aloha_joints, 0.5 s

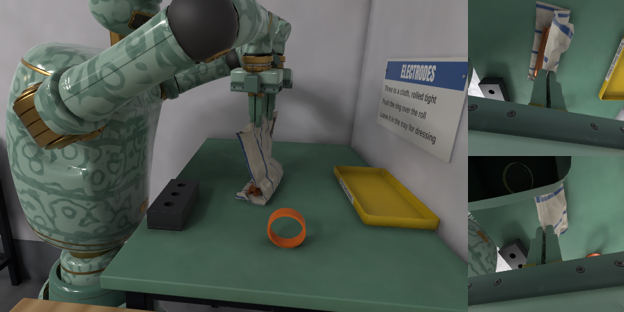R joints 132 20 -92 101 149 -104 39, 456 -22 1045, 4 11 -99, 96 -28 1, 2. L joints 123 25 -84 96 151 -119 10, 487 65 1044, -1 -10 -99, 96 -27 2, 2. Torso joints 208. Base. Camera 446 -752 1184, -5 95 -30, 100 6 3
[2.148, 0.439, -1.457, 1.684, 2.644, -2.080, 0.167, 0.02, 2.312, 0.357, -1.610, 1.766, 2.597, -1.815, 0.688, 0.02, 0.208, 0.000, 0.000, 0.000]

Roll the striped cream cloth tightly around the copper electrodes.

[2.128, 0.598, -1.458, 2.098, 2.590, -1.932, 0.322, 0.00, 2.321, 0.310, -1.610, 2.046, 2.500, -1.626, 0.902, 0.02, 0.208, 0.000, 0.000, 0.000]
